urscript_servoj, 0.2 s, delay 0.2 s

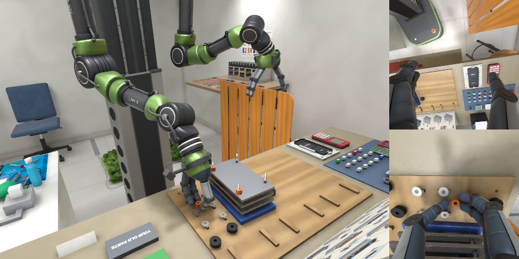R joints -12 -5 83 -17 -41 -153, 478 -160 25, 0 0 -100, -99 10 0, 19, tips 0 -19 145, 12 18 147, -12 18 147. L joints 8 -17 127 -33 -86 -129, 371 320 222, 0 0 -100, 44 90 0, 126, tips 0 75 145, 12 -74 147, -12 -74 147. Torso joints 840. Base. Camera 857 -473 429, -71 60 -37, 66 75 -7
servoj([-0.2027, -0.0846, 1.4494, -0.2991, -0.7100, -2.6729]) # right
rq_move(216) # right
set_thumb([0.000, -0.019, 0.145]) # right
set_index([0.012, 0.018, 0.147]) # right
set_middle([-0.012, 0.018, 0.147]) # right
servoj([0.1330, -0.2968, 2.2199, -0.5685, -1.4968, -2.2472]) # left
rq_move(0) # left
set_thumb([0.000, 0.075, 0.145]) # left
set_index([0.012, -0.074, 0.147]) # left
set_middle([-0.012, -0.074, 0.147]) # left
set_torso([0.840])
set_base([0.000, 0.000, 0.0000])

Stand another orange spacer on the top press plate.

servoj([-0.2028, -0.0844, 1.4460, -0.3002, -0.7079, -2.6712]) # right
rq_move(237) # right
set_thumb([0.000, -0.014, 0.146]) # right
set_index([0.012, 0.013, 0.147]) # right
set_middle([-0.012, 0.013, 0.147]) # right
servoj([0.1326, -0.2955, 2.2189, -0.5687, -1.4977, -2.2473]) # left
